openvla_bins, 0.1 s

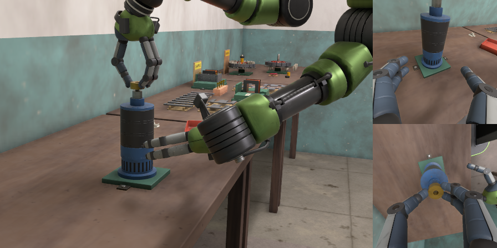R -109 -96 981, 2 98 21, 89 7 -45, 23, tips 0 -20 146, 12 20 147, -12 20 147. L -25 43 927, -63 16 76, 75 -13 65, 105, tips 0 62 146, 12 -60 147, -12 -60 147. Base. Camera 357, 2 -97 -23

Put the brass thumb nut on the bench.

128 128 128 129 99 121 14 128 129 127 128 128 128 128 127 127 128 128 128 128 128 128 212 128 128 128 128 128 128 128 128 128 128 128 128
